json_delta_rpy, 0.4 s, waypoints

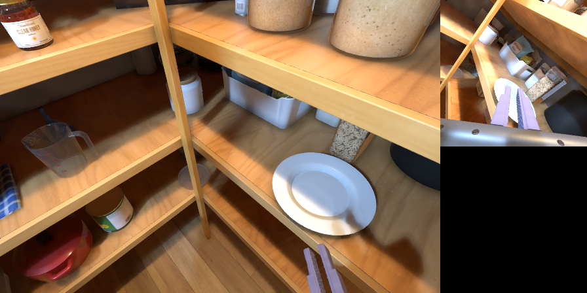R 376 -547 149, 98 1 -18, 11 -82 56, 14. Camera 227 -410 565, 70 8 -71, 6 -100 -6

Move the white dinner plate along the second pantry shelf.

{"arm": {"position": {"x": 26.6, "y": -12.9, "z": -55.6}, "rotation": {"roll": -25.4, "pitch": 2.1, "yaw": -5.3}}}
